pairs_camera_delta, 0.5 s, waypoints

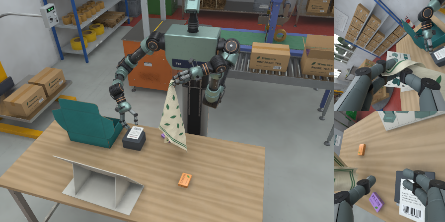R -215 84 1691, 40 92 1, -83 35 44, 50, tips 0 -34 146, 12 33 147, -12 33 147. L 37 -147 1387, -93 35 13, 23 26 94, 0, tips 0 15 144, 12 3 145, -12 7 144. Base. Camera 1297, -4 -78 -62

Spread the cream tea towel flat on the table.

R: rotation rx=+0.1 ry=-0.1 rz=+0.0 grip=+1 thumb thumb_x=+0 thumb_y=+0 thumb_z=+0 index index_x=+0 index_y=+0 index_z=+0 middle middle_x=+0 middle_y=+0 middle_z=+0 | L: position x=+0 y=+0 z=+0 thumb thumb_x=+0 thumb_y=-6 thumb_z=-2 index index_x=+0 index_y=+5 index_z=-3 middle middle_x=+0 middle_y=+2 middle_z=-1 | base forward=+0 left=+0 turn_left=+0.0
